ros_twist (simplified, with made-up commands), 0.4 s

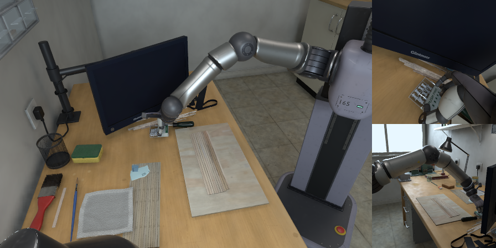R 428 -594 15, 18 -22 -96, -77 -64 0, 30, tips 14 10 91, 13 69 92, 5 38 54, -8 35 48. Camera 1024 -15 648, -65 -48 -59, -57 82 -4

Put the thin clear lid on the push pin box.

twist: {linear: {x: 0.000, y: 0.000, z: 0.000}, angular: {x: 0.00, y: 0.00, z: 0.00}}
gripper: {position: 0.032}
thumb: {thumb_x: 0.001, thumb_y: -0.015, thumb_z: 0.001}
index: {index_x: -0.002, index_y: 0.016, index_z: 0.007}
middle: {middle_x: 0.000, middle_y: 0.000, middle_z: 0.000}
ring: {ring_x: 0.000, ring_y: 0.000, ring_z: 0.000}
